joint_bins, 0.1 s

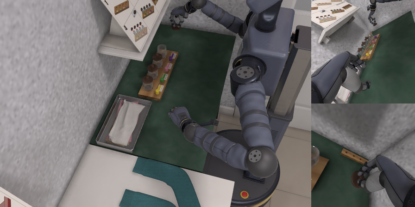R joints 8 32 7 114 22 -82 17, 524 -382 130, 9 -3 -100, 98 -20 10, 7, tips 15 34 124, 24 55 125, 7 58 125, -10 43 56, -22 42 51. L joints 80 111 -116 138 128 -19 -74, 299 269 157, 21 -27 -94, -57 74 -35, 40, tips 15 -19 124, 21 -74 125, 4 -74 126, -13 -75 122, -28 -77 110. Torso joints 757. Base. Camera 67 1087 1372, 24 -57 -79, -94 -33 -5

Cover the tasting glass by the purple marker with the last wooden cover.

132 126 122 129 127 126 128 0 128 128 128 128 128 128 128 128 128 128 128 128 128 128 128 128 128 128 128 128 128 128 106 128 128 128 128 128 128 128 128 128 128 128 128 128 128 128 128 128 128 128
